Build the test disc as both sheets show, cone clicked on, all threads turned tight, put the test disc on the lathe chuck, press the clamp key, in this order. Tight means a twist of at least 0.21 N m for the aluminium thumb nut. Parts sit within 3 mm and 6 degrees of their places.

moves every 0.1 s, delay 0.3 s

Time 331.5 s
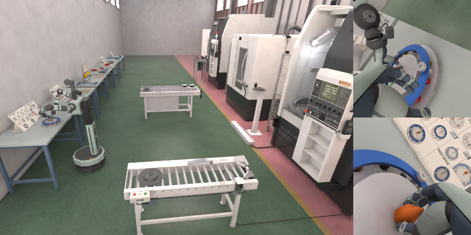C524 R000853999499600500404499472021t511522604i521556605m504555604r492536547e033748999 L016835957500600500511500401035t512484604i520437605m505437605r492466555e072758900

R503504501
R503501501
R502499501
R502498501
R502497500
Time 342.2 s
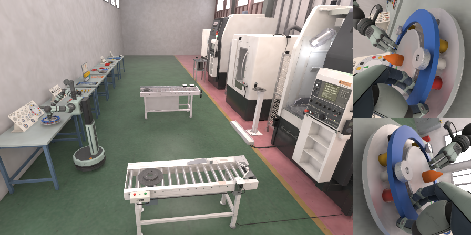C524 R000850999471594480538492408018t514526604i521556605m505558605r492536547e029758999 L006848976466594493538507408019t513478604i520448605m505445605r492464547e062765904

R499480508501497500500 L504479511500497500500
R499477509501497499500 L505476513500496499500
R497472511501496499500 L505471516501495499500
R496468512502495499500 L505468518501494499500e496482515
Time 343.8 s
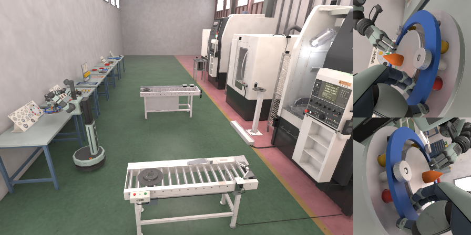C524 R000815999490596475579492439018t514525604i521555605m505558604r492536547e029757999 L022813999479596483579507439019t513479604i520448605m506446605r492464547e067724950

R507485494503485500500 L515482522502484500500e505501532
R507487494502487500500t500530485i497487495 L512483518502486501500t500474491e504502527
R507489495502489500500 L509486515501488501500e507501524
R508490496502491501500 L508487512501489500500e508501520
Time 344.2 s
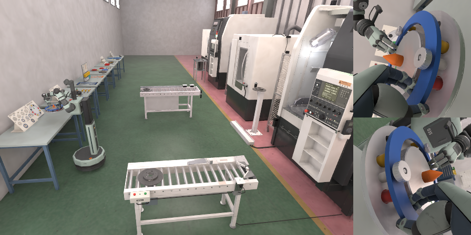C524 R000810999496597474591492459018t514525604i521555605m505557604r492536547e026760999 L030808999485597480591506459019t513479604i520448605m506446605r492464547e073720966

R507490497502493501500 L506488509501491500500i499508497m499511495e507501514
R506491498502495501500t501532484 L504489506501494501500e504501510
Le501501505
R504495499 L500492498t500475491
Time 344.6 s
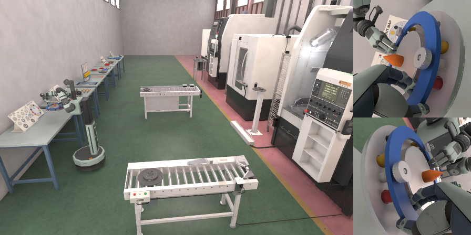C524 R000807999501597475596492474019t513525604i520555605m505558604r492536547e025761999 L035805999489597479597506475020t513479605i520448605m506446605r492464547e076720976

hold
hold
hold
R505494499501500501500 L500492497
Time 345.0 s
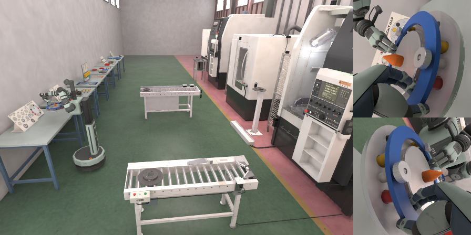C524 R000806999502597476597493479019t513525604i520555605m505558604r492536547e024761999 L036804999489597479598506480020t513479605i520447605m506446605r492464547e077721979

R505490499e499497497 L500488497e501495498
R504483500e499489497 L499481497e501488498
R504475500501500501500e499482496 L499473497e500481498
R505469499e499479496 L500467497e500478496
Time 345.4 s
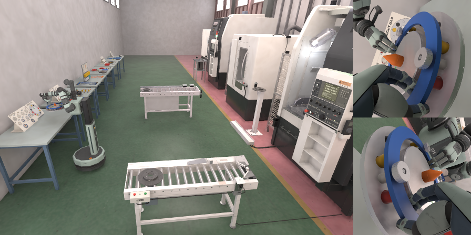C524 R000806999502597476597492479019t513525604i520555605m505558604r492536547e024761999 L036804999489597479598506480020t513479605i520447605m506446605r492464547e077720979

R505469499e499479496 L500466497e500478496
R504472499e499480496 L500469497e499479497
R504475499e499481497 L499472497e498480499
R504475499e499481497 L499473497e498480499
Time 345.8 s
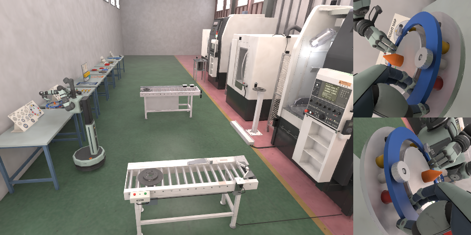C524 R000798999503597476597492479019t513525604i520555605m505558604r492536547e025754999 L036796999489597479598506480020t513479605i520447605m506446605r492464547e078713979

R504476500e499481497 L499474497e498480499
R504480499e499482498 L500478497e496481501
Re498491498 L500486497e494490502
Le495499501
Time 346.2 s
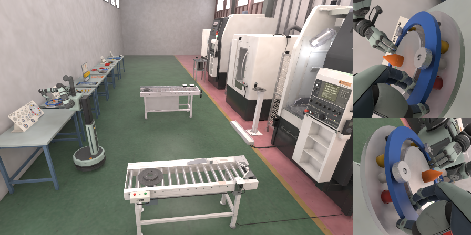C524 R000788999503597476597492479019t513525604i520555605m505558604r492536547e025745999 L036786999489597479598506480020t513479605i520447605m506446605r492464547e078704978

hold
hold
R505494499
hold
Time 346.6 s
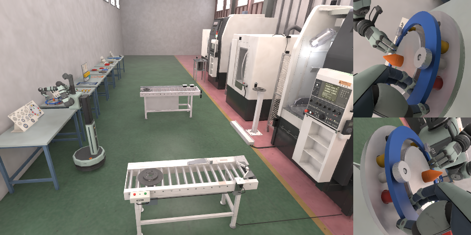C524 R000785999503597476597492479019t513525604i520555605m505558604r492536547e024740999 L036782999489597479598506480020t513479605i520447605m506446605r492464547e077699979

B500501501
B501503503
B503505507
B504508511
